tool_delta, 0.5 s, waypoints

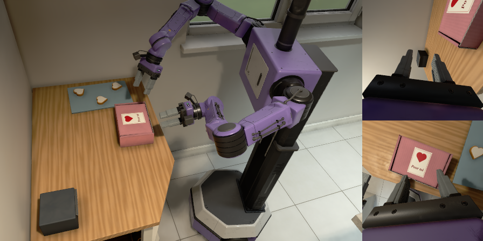R -88 770 1007, -32 89 -32, -71 0 70, 60. L 16 806 853, -94 21 -26, 20 98 5, 44. Base. Camera 971, 7 68 73, 99 -11 0

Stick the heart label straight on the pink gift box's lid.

done
